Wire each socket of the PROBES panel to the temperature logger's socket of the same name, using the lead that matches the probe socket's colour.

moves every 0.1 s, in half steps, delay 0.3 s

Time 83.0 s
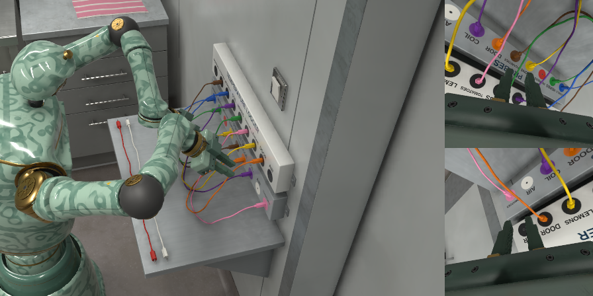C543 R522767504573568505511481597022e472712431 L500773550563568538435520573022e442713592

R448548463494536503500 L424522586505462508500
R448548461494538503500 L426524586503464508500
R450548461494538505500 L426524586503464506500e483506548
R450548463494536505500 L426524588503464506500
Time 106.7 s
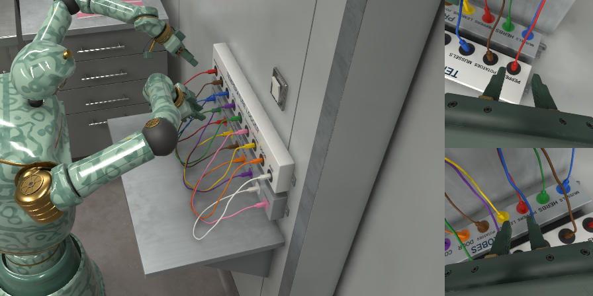C543 R499778579559572537471476593027e476721489 L491756621568573506472519594044e387719647

R461420454484500506513 L433486496505500512506e469516507
R470432465488500503500 L447490497e476512504
R479450474490500503500 L465494495503500506500e486508503
R488474485 L482496498e496504500
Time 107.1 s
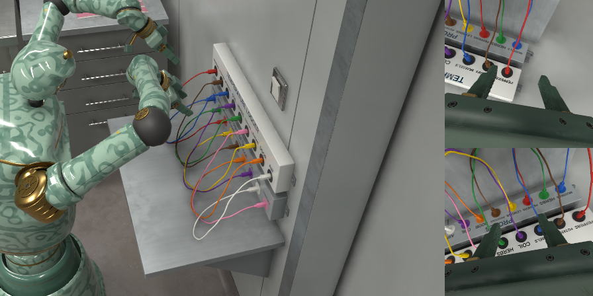C543 R488761570556578529470485594064e472708483 L475752620562578509471512595071e378722649

hold
R500498500
hold
hold
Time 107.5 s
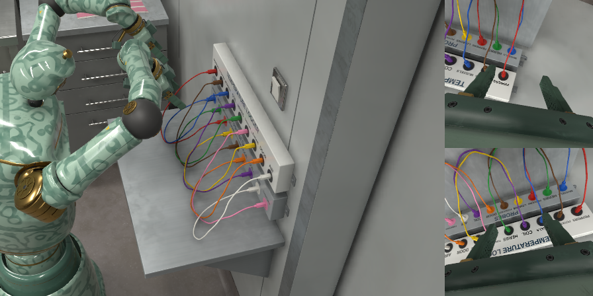C543 R484751564554580524470491595077e468701480 L467751619559580510471509595077e375725650

hold
hold
hold
hold
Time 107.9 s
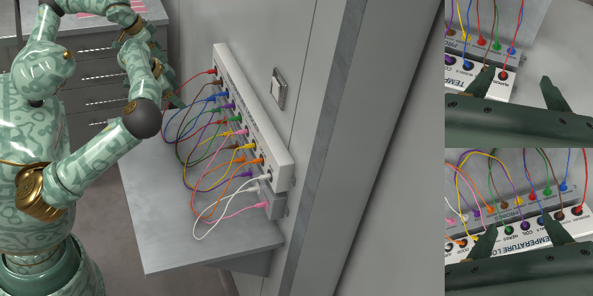C543 R484751564554581524471492595077e468700480 L467751619559580510471509595077e374725650

hold
hold
hold
hold
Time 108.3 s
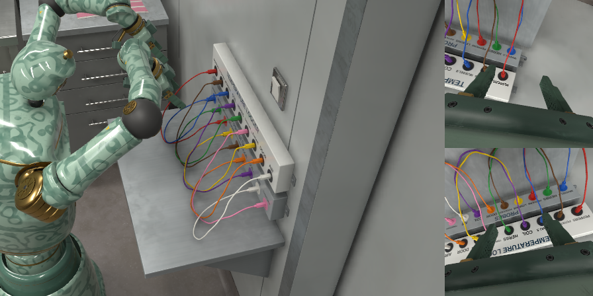C543 R484751564554581524471492595077e468700480 L467751619559580510471509595077e375725650

hold
hold
hold
hold
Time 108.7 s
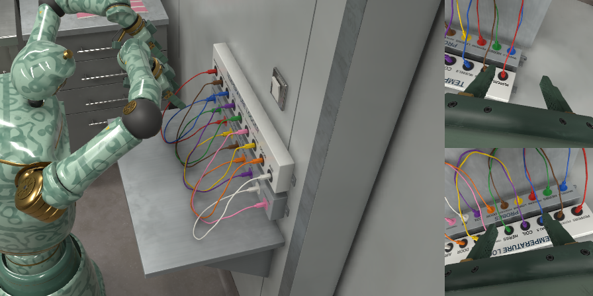C543 R484751564554581524471492595077e468700480 L467751619559580510471509595077e375725650

done
